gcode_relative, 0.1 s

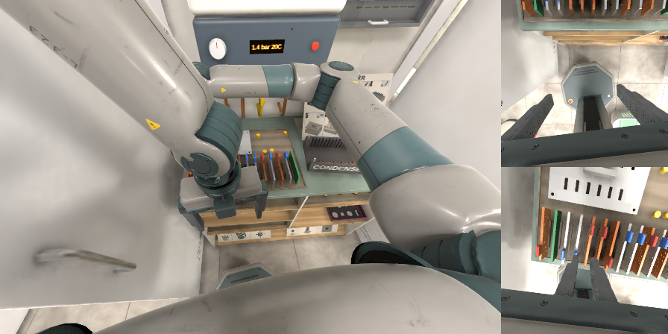R 548 13 175, -1 -1 -100, -11 -99 1, 24. L 280 -2 233, 0 0 -100, 0 -100 0, 128. Camera 128 -17 632, 59 -13 -80, -22 -97 0

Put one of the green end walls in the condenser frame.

T1 G91 G1 X6.1 Y19.8 Z-11.6 A0.0 B0.1 C-0.6 S23.6
